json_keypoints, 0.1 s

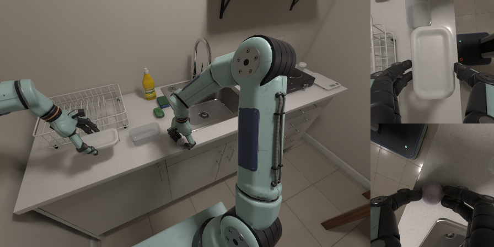R 522 -228 912, 1 0 -100, 93 38 1, 41, tips 0 -32 158, 15 31 160, -15 31 160. L 592 159 1047, 0 -33 -95, -100 1 0, 92, tips 0 60 176, 15 -55 178, -15 -55 178. Camera 43 -33 1583, 64 -29 -71, -41 -91 0
{"right": {"points": [520.7, -228.0, 1031.9, 494.2, -239.3, 911.5, 550.5, -216.6, 912.3], "thumb": [0.0, -32.3, 158.0], "index": [15.2, 31.1, 159.6], "middle": [-15.2, 30.7, 159.8]}, "left": {"points": [592.4, 197.9, 1160.5, 536.0, 159.3, 1047.1, 648.0, 158.0, 1047.1], "thumb": [0.0, 59.6, 176.5], "index": [15.2, -54.9, 177.8], "middle": [-15.2, -54.9, 177.8]}}

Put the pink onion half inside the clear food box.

{"right": {"points": [520.8, -228.7, 1031.7, 500.8, -237.4, 911.5, 543.1, -220.2, 911.9], "thumb": [0.0, -26.8, 157.1], "index": [15.2, 27.2, 158.7], "middle": [-15.2, 26.6, 158.8]}, "left": {"points": [592.7, 197.9, 1160.8, 543.7, 159.2, 1047.4, 640.8, 158.1, 1047.4], "thumb": [0.0, 42.8, 175.6], "index": [15.2, -40.2, 176.8], "middle": [-15.2, -40.2, 176.8]}}
